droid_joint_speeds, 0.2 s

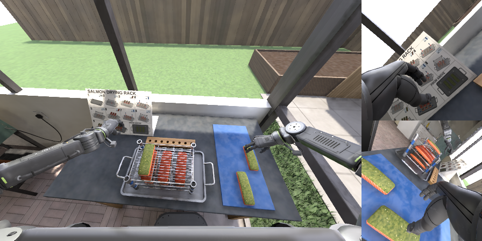R joints 53 72 -80 77 130 -63 -103, 430 -389 115, 2 6 -100, 7 100 6, 64, tips 13 1 104, 20 78 106, 5 78 105, -8 33 55, -18 33 50. L joints 33 74 -62 111 2 -29 75, 529 330 175, 39 -1 -92, -91 14 -39, 27, tips 12 -20 104, 20 -59 105, 6 -59 106, -8 -33 55, -18 -32 50. Torso joints 874. Base. Head 0 49. Camera 131 0 701, 66 0 -75, 0 -100 0

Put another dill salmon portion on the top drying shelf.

[-0.14, -0.27, 0.05, -0.62, 0.10, -0.15, -0.38, 0.20, 0.000, 0.000, 0.000, 0.000, 0.000, 0.000, 0.000, 0.000, 0.000, 0.000, 0.000, 0.000, 0.000, 0.000, 0.000, -0.01, 0.01, 0.00, 0.01, -0.01, 0.00, 0.01, 0.67, 0.000, 0.000, 0.000, 0.000, 0.000, 0.000, 0.000, 0.000, 0.000, 0.000, 0.000, 0.000, 0.000, 0.000, 0.000, 0.001, 0.000, 0.000, 0.00, 0.00, 0.00]
